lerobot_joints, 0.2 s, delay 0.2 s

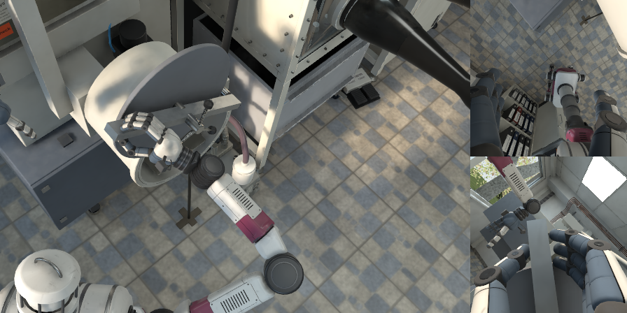R joints 124 63 78 111 43 -25 -74, 491 -114 1568, 28 89 35, 40 -44 80, 30, tips 0 -34 146, 23 10 143, 0 14 144, -23 12 143. L joints 155 -4 -6 66 6 -90 86, 536 242 1407, 0 0 -100, 0 -100 0, 126, tips 0 76 145, 23 -74 147, 0 -74 147, -23 -74 147. Torso joints 326. Camera -144 -319 2659, 47 -6 -88, 5 -100 9
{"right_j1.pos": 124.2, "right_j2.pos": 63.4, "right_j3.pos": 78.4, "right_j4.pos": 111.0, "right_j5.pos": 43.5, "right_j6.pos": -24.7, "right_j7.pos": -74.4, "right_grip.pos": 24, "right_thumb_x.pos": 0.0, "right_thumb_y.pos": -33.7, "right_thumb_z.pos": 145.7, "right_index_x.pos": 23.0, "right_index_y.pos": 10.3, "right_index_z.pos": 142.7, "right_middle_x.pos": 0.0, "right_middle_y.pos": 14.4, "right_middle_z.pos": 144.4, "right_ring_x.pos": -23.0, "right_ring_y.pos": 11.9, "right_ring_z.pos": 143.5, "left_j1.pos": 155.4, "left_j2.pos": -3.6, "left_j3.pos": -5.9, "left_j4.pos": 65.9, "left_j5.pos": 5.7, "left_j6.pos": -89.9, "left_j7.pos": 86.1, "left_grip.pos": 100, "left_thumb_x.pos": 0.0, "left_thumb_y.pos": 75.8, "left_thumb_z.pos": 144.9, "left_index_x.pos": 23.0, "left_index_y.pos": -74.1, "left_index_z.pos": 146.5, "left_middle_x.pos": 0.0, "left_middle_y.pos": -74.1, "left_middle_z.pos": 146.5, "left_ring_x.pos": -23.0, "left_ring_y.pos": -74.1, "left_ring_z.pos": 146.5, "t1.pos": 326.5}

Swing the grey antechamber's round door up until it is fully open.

{"right_j1.pos": 129.8, "right_j2.pos": 58.5, "right_j3.pos": 76.4, "right_j4.pos": 95.5, "right_j5.pos": 46.5, "right_j6.pos": -27.3, "right_j7.pos": -58.8, "right_grip.pos": 12, "right_thumb_x.pos": 0.0, "right_thumb_y.pos": 2.2, "right_thumb_z.pos": 133.4, "right_index_x.pos": 23.0, "right_index_y.pos": 8.1, "right_index_z.pos": 142.1, "right_middle_x.pos": 0.0, "right_middle_y.pos": 9.5, "right_middle_z.pos": 142.6, "right_ring_x.pos": -23.0, "right_ring_y.pos": 9.4, "right_ring_z.pos": 142.3, "left_j1.pos": 154.9, "left_j2.pos": -3.7, "left_j3.pos": -5.8, "left_j4.pos": 65.4, "left_j5.pos": 5.7, "left_j6.pos": -90.0, "left_j7.pos": 86.2, "left_grip.pos": 100, "left_thumb_x.pos": 0.0, "left_thumb_y.pos": 75.8, "left_thumb_z.pos": 144.9, "left_index_x.pos": 23.0, "left_index_y.pos": -74.1, "left_index_z.pos": 146.5, "left_middle_x.pos": 0.0, "left_middle_y.pos": -74.1, "left_middle_z.pos": 146.5, "left_ring_x.pos": -23.0, "left_ring_y.pos": -74.1, "left_ring_z.pos": 146.5, "t1.pos": 327.6}
